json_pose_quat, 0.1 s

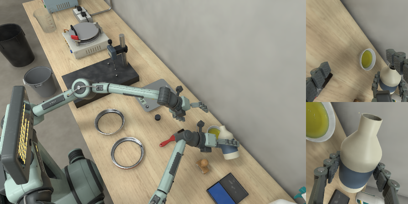R 846 -348 980, 80 -42 -44, 23 -46 86, 64. L 803 -153 1005, 62 -25 -74, 63 -41 66, 116. Camera 344 -497 1823, 32 51 -80, 85 -53 0
{"right": {"position": [0.846, -0.348, 0.980], "rotation": [0.407, 0.782, 0.326, 0.340], "gripper": 0.064}, "left": {"position": [0.803, -0.153, 1.005], "rotation": [0.281, 0.811, 0.463, 0.222], "gripper": 0.116}}

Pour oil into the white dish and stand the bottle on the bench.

{"right": {"position": [0.847, -0.343, 0.985], "rotation": [0.355, 0.803, 0.292, 0.379], "gripper": 0.050}}
